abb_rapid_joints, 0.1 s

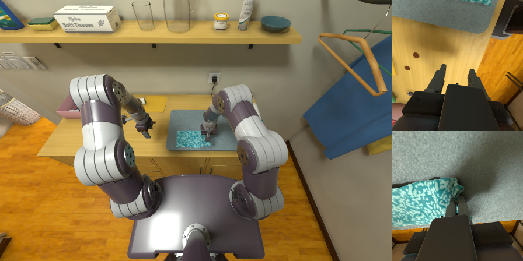R joints -17 34 36 85 0 23 13, 438 -73 927, 1 0 -100, 6 -100 0, 9. L joints 14 20 34 95 -1 31 -104, 424 283 1011, 0 1 -100, -100 0 0, 54. Torso joints 812. Base. Head 0 57. Camera 13 1 1674, 54 0 -84, 0 -100 0
T_ROB_R: MoveAbsJ [-17.0,34.5,36.4,85.4,0.3,23.1,13.3], vmax, fine, tool0;
T_ROB_R: g_MoveTo 8.8;
T_ROB_L: MoveAbsJ [14.3,20.3,33.9,94.7,-0.6,31.0,-104.0], vmax, fine, tool0;
T_ROB_L: g_MoveTo 54.1;
Set_torso [811.9];
Set_base [0.0,0.0,0.0];
Set_head [0.1,57.3];

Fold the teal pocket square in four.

T_ROB_R: MoveAbsJ [-17.7,33.3,36.0,86.0,0.2,24.2,14.5], vmax, fine, tool0;
T_ROB_R: g_MoveTo 7.2;
Set_base [-0.1,-0.1,0.0];
